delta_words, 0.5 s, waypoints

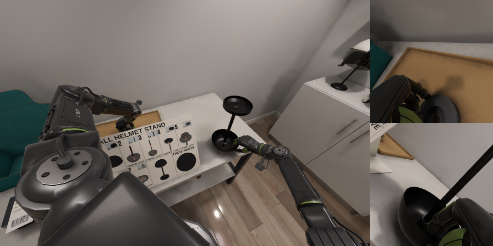R 277 623 397, -23 93 29, -57 -37 74, 0, tips 14 38 124, 24 50 124, 6 52 126, -10 43 56, -22 41 51. L -366 652 555, 1 100 0, 99 -1 -17, 49, tips 15 -3 125, 15 -91 127, 6 -44 71, -10 -40 62, -21 -39 56. Base. Head 37 46. Camera 673, 0 73 69, 100 0 0

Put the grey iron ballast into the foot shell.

R right 0 tipaway 0 open 1t501512496i498494497m500495497r500500500l500500500 L right 1 up 15 away 1 close 14t501482500i501518500m500500494r500499494l500498496 B500500500
